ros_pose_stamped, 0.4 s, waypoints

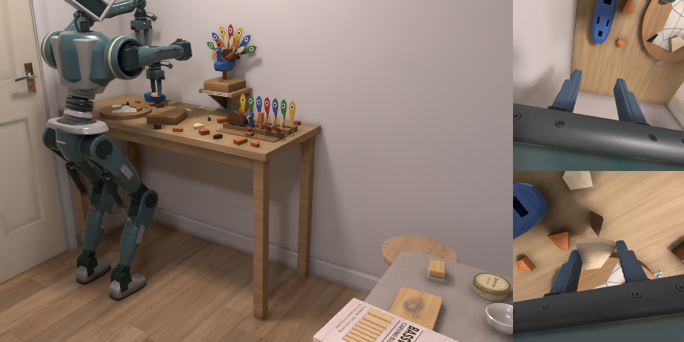R 459 25 86, 0 0 -100, -26 -97 0, 47. L 557 201 319, -1 0 -100, -100 2 1, 45. Base. Camera -1432 -1836 643, 78 51 -36, 55 -84 0
right_pose: {position: {x: 0.4590, y: 0.0255, z: 0.0864}, orientation: {x: 0.991, y: -0.132, z: 0.000, w: 0.002}}
right_gripper: {position: 0.0474}
left_pose: {position: {x: 0.5574, y: 0.2010, z: 0.3190}, orientation: {x: 0.701, y: -0.714, z: -0.001, w: 0.004}}
left_gripper: {position: 0.0448}
base: {forward: 0.0000, left: 0.0000, turn_left: 0.000}

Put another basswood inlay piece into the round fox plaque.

right_pose: {position: {x: 0.3700, y: 0.1252, z: 0.0808}, orientation: {x: 0.997, y: -0.074, z: -0.002, w: -0.001}}
right_gripper: {position: 0.0447}
left_pose: {position: {x: 0.5574, y: 0.2014, z: 0.3185}, orientation: {x: 0.701, y: -0.713, z: -0.001, w: 0.004}}
base: {forward: -0.0002, left: 0.0000, turn_left: -0.001}
